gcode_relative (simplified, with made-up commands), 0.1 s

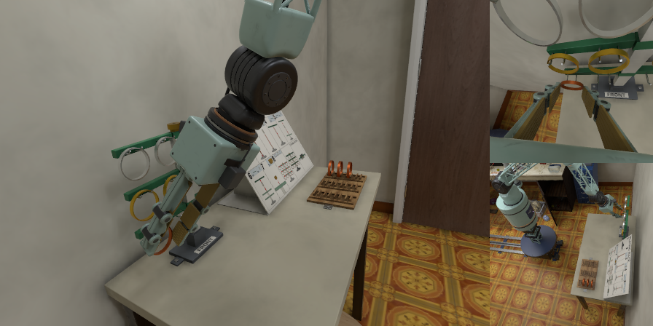R 1000 38 122, 53 29 -80, 0 -94 -34, 59. Camera 622 302 404, 53 -78 -33, -84 -53 -10

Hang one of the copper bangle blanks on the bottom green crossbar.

G91 G1 X5.1 Y0.4 Z-3.3 A0.0 B0.0 C0.0 S49.2
